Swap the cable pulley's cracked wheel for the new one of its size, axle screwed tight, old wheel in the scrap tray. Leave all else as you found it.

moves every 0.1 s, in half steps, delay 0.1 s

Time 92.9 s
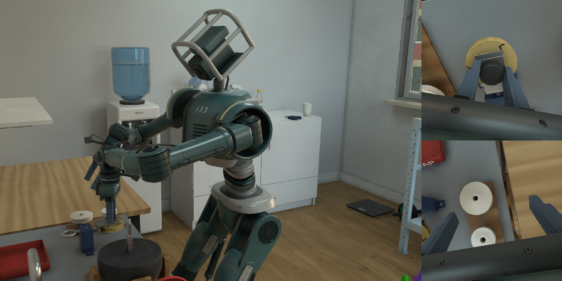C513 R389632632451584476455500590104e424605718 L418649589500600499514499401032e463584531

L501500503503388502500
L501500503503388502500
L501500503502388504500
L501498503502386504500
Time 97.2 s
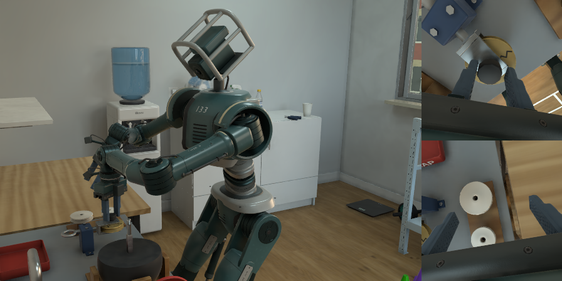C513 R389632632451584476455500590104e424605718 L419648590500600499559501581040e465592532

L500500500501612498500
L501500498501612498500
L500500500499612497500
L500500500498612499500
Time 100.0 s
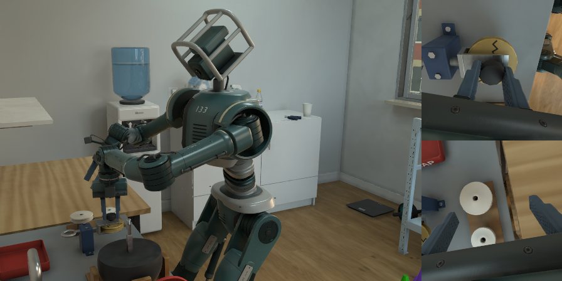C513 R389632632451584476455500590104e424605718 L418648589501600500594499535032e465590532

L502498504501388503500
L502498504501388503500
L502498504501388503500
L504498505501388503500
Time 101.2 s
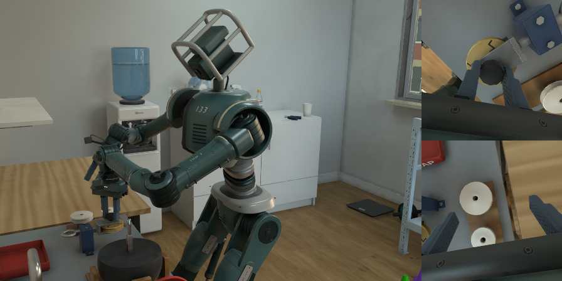C513 R389632632451584476455500590104e424605718 L418648589501600499404501526032e468603536

hold
hold
hold
L500500500500500500500
hold
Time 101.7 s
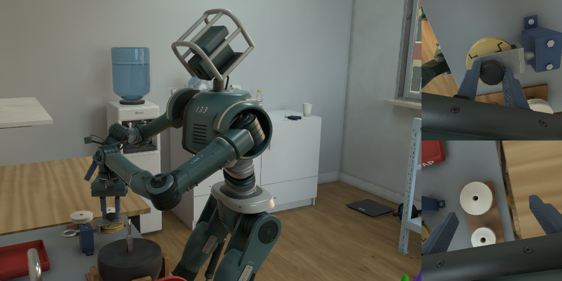C513 R389632632451584476455500590104e424605718 L418648589502600499400502497032e468605537

hold
hold
L501498506503548502510
L501498506502594501508
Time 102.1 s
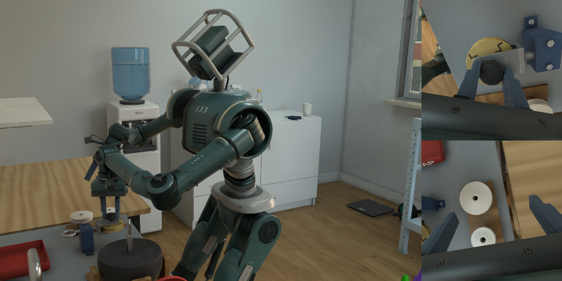C513 R389632632451584476455500590104e424605718 L418648589501600499400501501032e468605537

L501498503500610500500
L500500500500610500500
L500500500498612499500
L500500500499612497500
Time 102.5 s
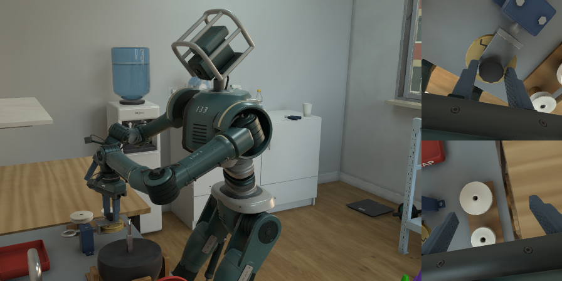C513 R389632632451584476455500590104e424605718 L419648590500600500441500581040e467598534

L500500500499612497500
L499500497498612499500
L500500500498612499500
L500500500499612497500
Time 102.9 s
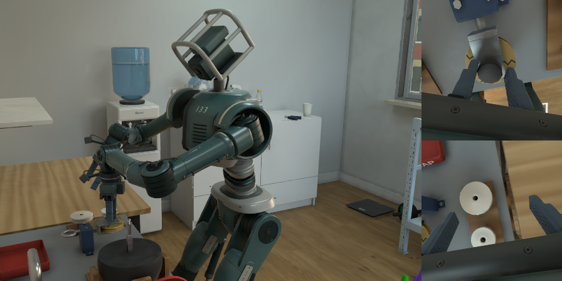C513 R389632632451584476455500590104e424605718 L418648590500600499510501599040e466595533

L500500500499610497500
L501500498499612497500
L500500500501612498500e499492497
L500500500501612498500
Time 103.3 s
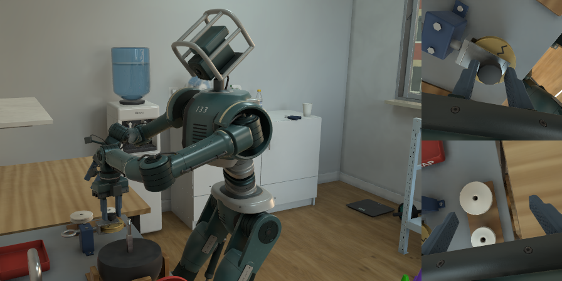C513 R389632632451584476455500590104e424605718 L419648590500600499581500559040e465590532

L500500500499612497500
L500500500498612499500
L500500500498612499500
L500500500499612497500
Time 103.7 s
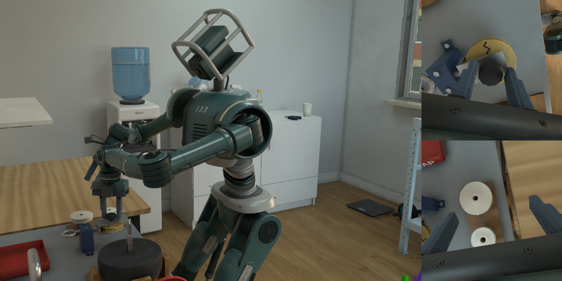C513 R389632632451584476455500590104e424605718 L419648590500600500598500479040e464587532

L500500500499612497500
L498500499499612497500
L501500498499612497500
L500500500499610497500
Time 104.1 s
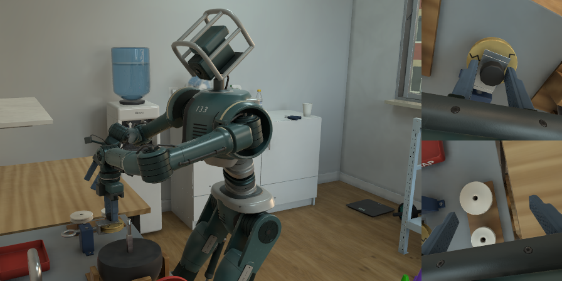C513 R389632632451584476455500590104e424605718 L419648590500600500541500409040e463583531

L500500500499612497500
L500500500500612500500
L500500500500612500500
L501500498499596497480
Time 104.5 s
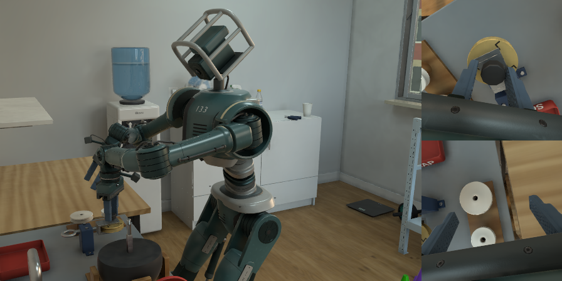C513 R389632632451584476455500590104e424605718 L419648590500600500470500405040e463581531

L500500500498520499500
L500500500499434502500
L501500503502394501500
L501500503502388501500
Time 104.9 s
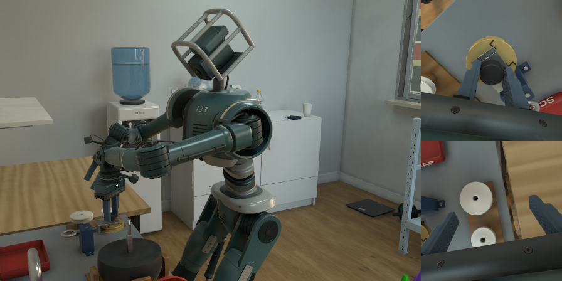C513 R389632632451584476455500590104e424605718 L418648589500600500483500401032e463581531

L501500503501386503500
L501500503501386503500
L501500503502386504500
L501500503502386504500
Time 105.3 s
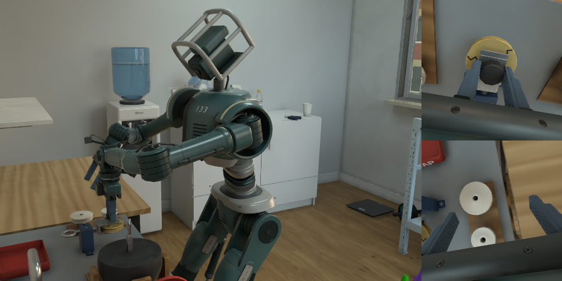C513 R389632632451584476455500590104e424605718 L418648590500600499554499416032e463583531

L501500503502388504500e506522499
L501498503503390502500
L501498503502388504500
L501498503502386504500
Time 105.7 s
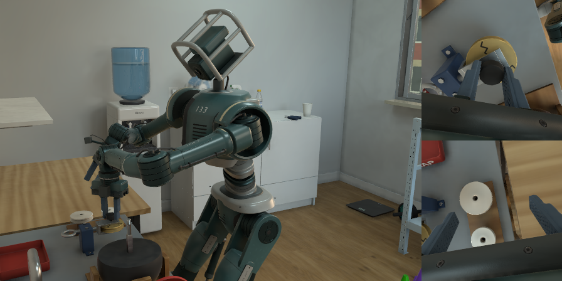C513 R389632632451584476455500590104e424605718 L418648590501600499600499494032e464587532

L502498504502388504500
L502498504501388506500
L502498504501388506500
L502498504499388504500
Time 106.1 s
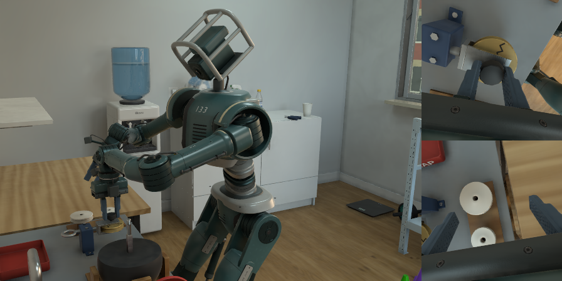C513 R389632632451584476455500590104e424605718 L418648589501600500578499562032e465590532

L502498504501388503500
L502498504501388503500
L502498504501388503500
L504498505501388503500
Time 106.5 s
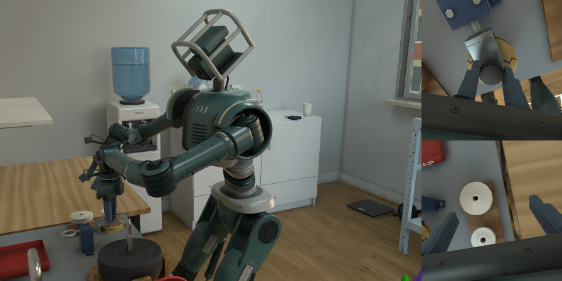C513 R389632632451584476455500590104e424605718 L418648589500600500496500600032e466595532

L504498505501388503500
L504498505502388501500
L503498507502388501500
L503498507502388501500
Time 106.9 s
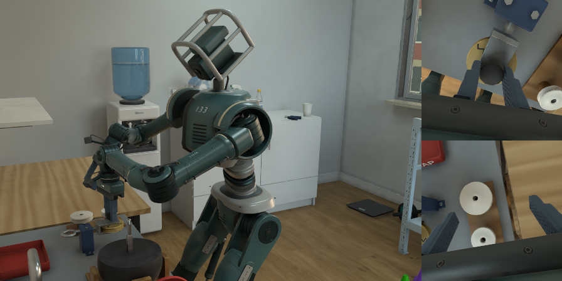C513 R389632632451584476455500590104e424605718 L418648589500600499423500563031e467599534

L503498507503388502500
L503498507503396502500
L503498507503436502500
L502498508503476502500
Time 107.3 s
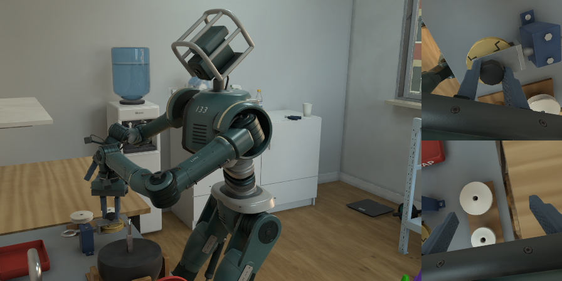C513 R389632632451584476455500590104e424605718 L418648589501600499400501502031e468603536

hold
hold
L500500500500500500500
hold
hold
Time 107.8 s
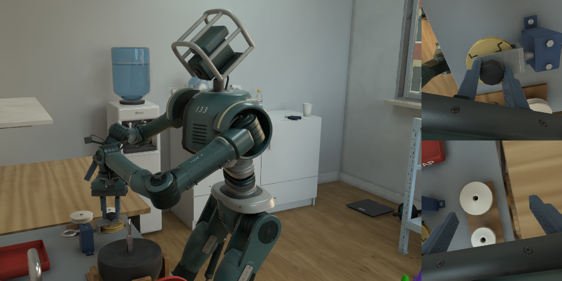C513 R389632632451584476455500590104e424605718 L418648589501600499400501497031e468604536

hold
L501498506502548501510
L503498507502594501509
L501500503500608500500
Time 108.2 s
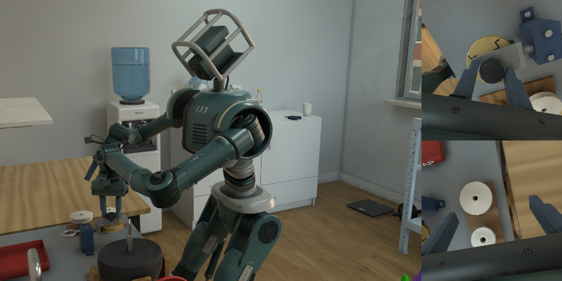C513 R389632632451584476455500590104e424605718 L418648590500600500402500520041e468603536

L500500500499608497500
L500500500499608497500
L500500500498610499500
L498500499500610500500
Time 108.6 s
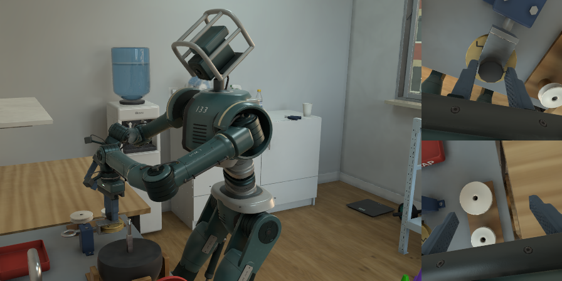C513 R389632632451584476455500590104e424605718 L419648590500600500447500585040e466598534

L501500498499610497500
L501500498499608497500
L500500500499608497500
L498500499498608499500
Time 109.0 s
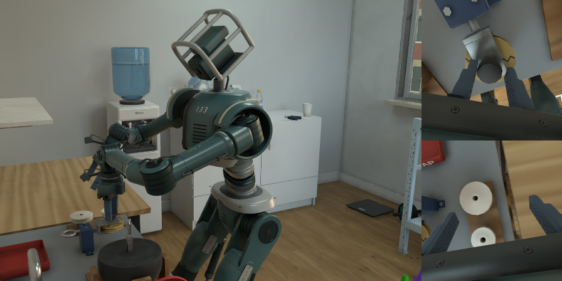C513 R389632632451584476455500590104e424605718 L419648590500600500526500596040e465593532

L500500500501610498500
L500500500501610498500
L500500500499608497500
L500500500498608499500
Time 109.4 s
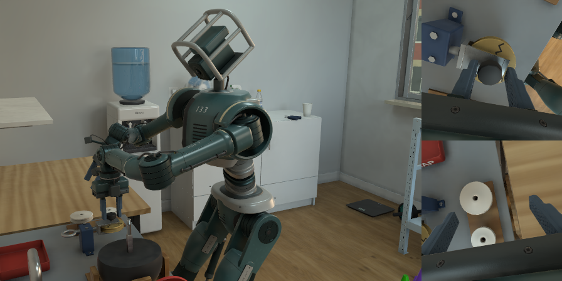C513 R389632632451584476455500590104e424605718 L418648590500600500592500538040e464588532

L500500500498610499500e498492499
L501500498499610497500
L500500500499610497500
L500500500499608497500
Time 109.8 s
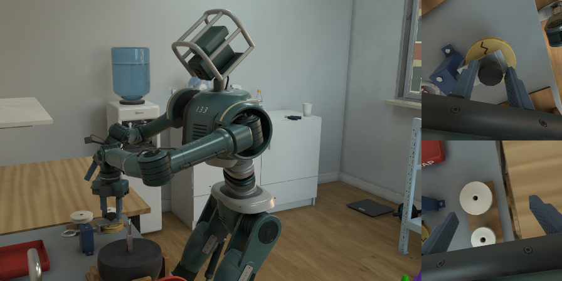C513 R389632632451584476455500590104e424605718 L419648590500600500591500458040e464586531

L500500500499608497500
L498500499501608498500
L500500500500610500500
L501500498498610499500
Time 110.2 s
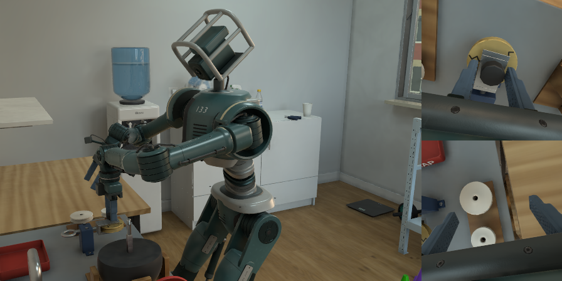C513 R389632632451584476455500590104e424605718 L418648590500600500541500409040e463583531

L500500500498594499480
L499498502500518500500
L500500500500438500500
L501500503502398501500
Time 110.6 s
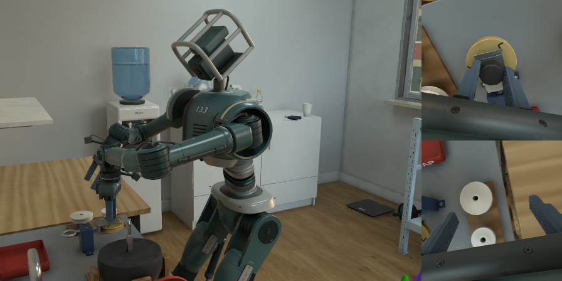C513 R389632632451584476455500590104e424605718 L418648589500600500506500400032e463582531

L501498503502390501500
L501498503502390501500
L501498503502390504500
L501498503502390504500
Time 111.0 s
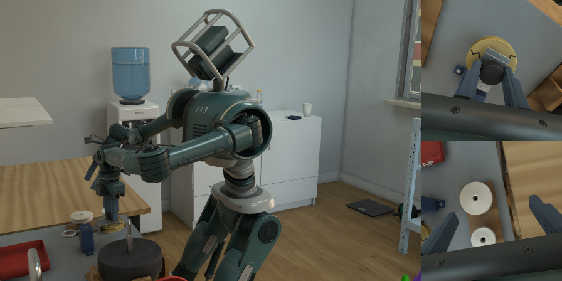C513 R389632632451584476455500590104e424605718 L418648590501600499577499436032e463584532

L501498503502392504500
L501498503502390504500
L502498501501390506500
L502498501501390506500
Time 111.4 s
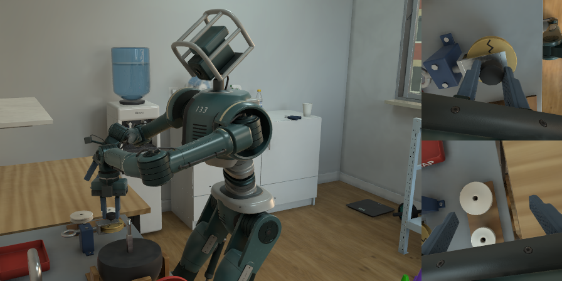C513 R389632632451584476455500590104e424605718 L418648590501600500599499512032e464586532

L503498502501390506500
L503498502501392503500
L503498502501390503500
L503498502501390503500e507526504
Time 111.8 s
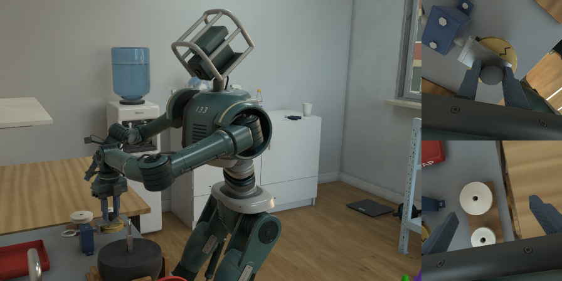C513 R389632632451584476455500590104e424605718 L418648589500600500559499581032e465590532

L503498502499390502500
L504498505499392502500
L504496505499392502500
L504494505502392501500
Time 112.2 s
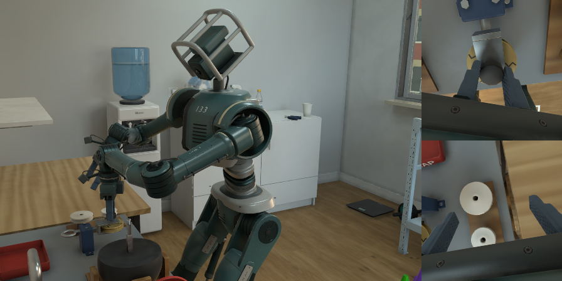C513 R389632632451584476455500589104e424605718 L418648589500600500481500598032e466595532

L504494505502392501500
L503492507502390501500
L503490507502392501500
L503490507503392502500
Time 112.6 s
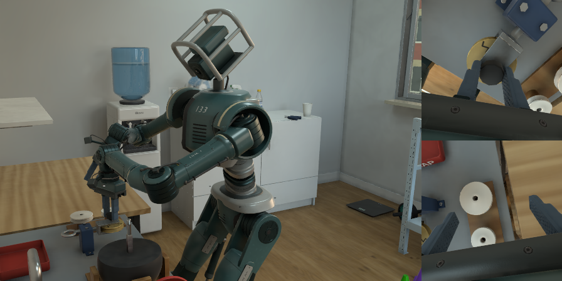C513 R389632632451584476455500590104e424605718 L418648589500600499416501554032e467599534

L503488507502398504500
L501496506502436501500
L501498506
hold
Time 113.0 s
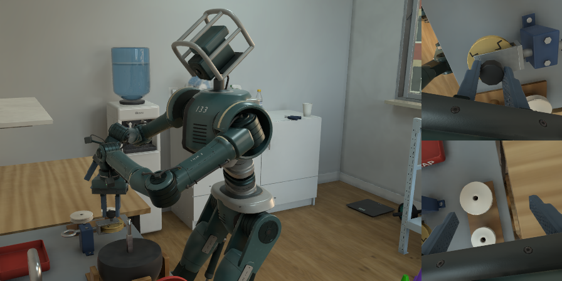C513 R389632632451584476455500590104e424605718 L418646589500600499400500497032e468602535

L501498506502500501500
hold
hold
L501480506
